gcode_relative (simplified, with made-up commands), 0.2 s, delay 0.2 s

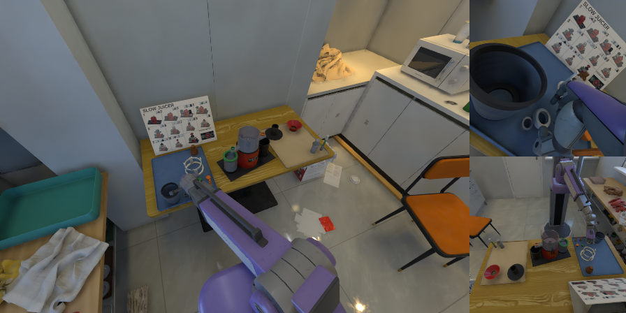R 651 188 753, 0 0 -100, 100 4 0, 25, tips 16 17 106, 16 79 105, 6 36 87, -9 31 79, -18 33 70. Base. Head -20 49. Camera 29 145 1672, 62 -23 -75, -35 -94 0

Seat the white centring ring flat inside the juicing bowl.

G91 G1 X-0.2 Y-1.0 Z-10.6 A0.0 B0.0 C-0.7 S25.6
